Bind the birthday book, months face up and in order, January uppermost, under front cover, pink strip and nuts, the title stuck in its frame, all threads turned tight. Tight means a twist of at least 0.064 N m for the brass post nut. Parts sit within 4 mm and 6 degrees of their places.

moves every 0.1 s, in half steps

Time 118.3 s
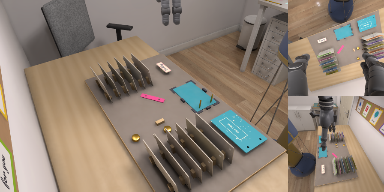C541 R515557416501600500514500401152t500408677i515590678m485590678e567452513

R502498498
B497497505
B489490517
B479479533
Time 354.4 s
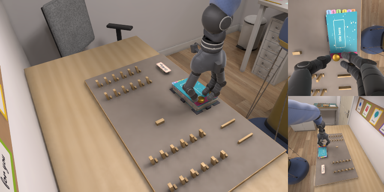C541 R547622389500600500588500547028t500474677i515525678m485525679e539494490

R502506498500398500500e511482489
R502508498500400502500
R504504498500408502500
R504502498500444500500
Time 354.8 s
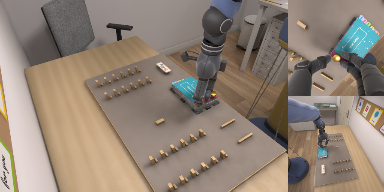C541 R547623389500600500539500592028t500474677i515525678m485524678e541490487

R502500500500480500500m500501500
hold
R502498500500500500500
hold
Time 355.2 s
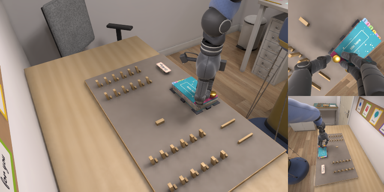C541 R547624389500600500536500593028t500474677i515525678m485524678e541490487

hold
R504496498t500505500i500496500m500495500
hold
Rt500505500i500496500m500495500
Rt500505500i500496500m500495500
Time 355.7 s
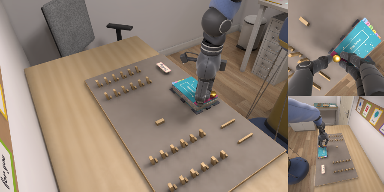C541 R547624389500600500536500593020t500478677i515522678m485520678e541490487

Rt500501500i500496500m500495500
Rt500499500i500496500m500495500
Rt500502499i500501500m500499499
Rt500507498i500498499m500497499
Rt500512496i500495498m500494497
Rt500514495i500492497m500491497
Rt500512495i500492497
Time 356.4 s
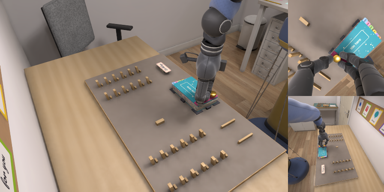C541 R547624388500600500537500593014t500481676i515519678m485516678e541490487

hold
hold
R502498502500542500500e494512502
R500498502500584500500
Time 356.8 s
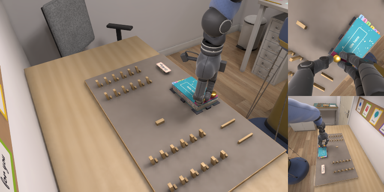C541 R547624388500600500554500584013t500481676i515518677m485515678e541490487

R500498502500604500500
R500498502500604500500e483532509
R500498504500604500500
R502496504500604500500
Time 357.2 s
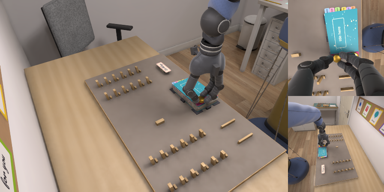C541 R546624389501600500597500526013t500481676i515518677m485515678e538496490

R502498504500606500500e487532507
R502498504500604500500
R504498502502594500500
R504498502502584500500e490524501
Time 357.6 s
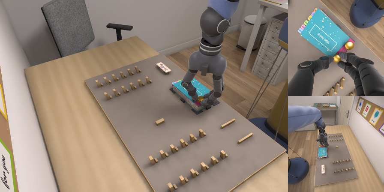C541 R546624389500600500590500457012t500482676i515518677m485515678e535502492

R504498502500578500500e494514502
R504496502500578502500e504488498
R504496502500578502500e504490498
R504496500500572500500m500489495
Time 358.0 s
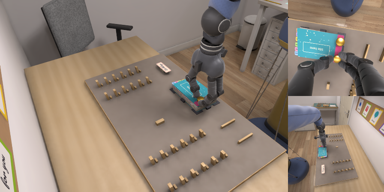C541 R547624390500600500554500416012t500482676i515515677m485519679e535501491

R502498500500546500500i500496499m500487495
R500498500500518500500
R500498498500504500500
hold
Rt500508497i500499499m500489496
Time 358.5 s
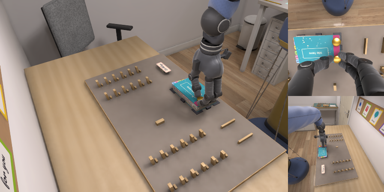C541 R547624390500600500542500409012t500482676i515515677m485519679e535503492

Rt500503499i500499500m500496499
Rt500499500i500501500m500501500
Rt500498500i500502500m500502500
Rt500497500i500504500m500503500
Rt500496500i500505501m500504500
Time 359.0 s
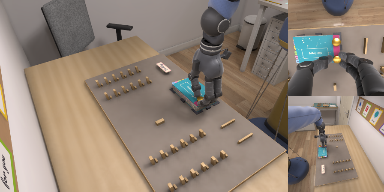C541 R547624390500600500541500409017t500479676i515517677m485522679e535503492

Ri500504500
hold
R504496500
Rm500501500
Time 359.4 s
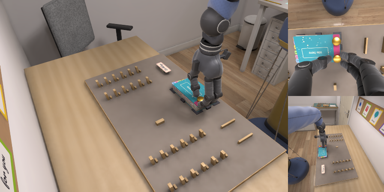C541 R546624390500600500541500409024t500476676i515521677m485525679e535503492

R504494500t500499500i500501500m500500499
R502482500i500502501e504490502
R502468500t500499500i500502501e506482504
R504466498i500502501e506484504
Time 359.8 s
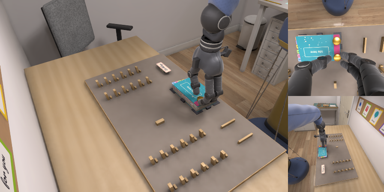C541 R546622390500600500541500409025t500476676i515522677m485525678e536500492

R504474498
R502484498t500499500
hold
hold
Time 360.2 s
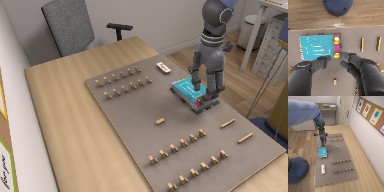C541 R546617390500600500541500409027t500475676i515523678m485525678e536499493

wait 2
Rt500497502i500504501m500503501
Rt500481506i500520505m500519505
Rt500461506i500543505m500542505
Rt500445500i500551501m500550501
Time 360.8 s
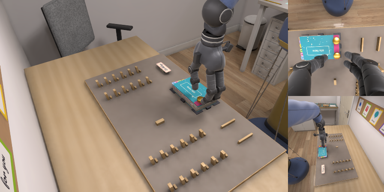C541 R546617390500600500541500409066t500456682i515544683m485544683e536499493

Rt500455496i500546495m500546495
Rt500473494m500528494
Rt500488496i500514496m500514496
hold
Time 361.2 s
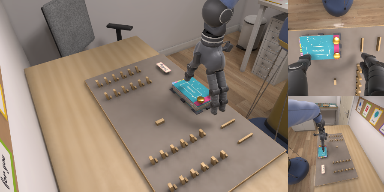C541 R546617390500600500541500409152t500411678i515588679m485589679e536499493

Rt500497499
R497496510500492500500t500507500i500492500m500492500
R490494529500478500500t500512500i500488500m500489500
R483494543500466500500t500511499i500489499m500489499
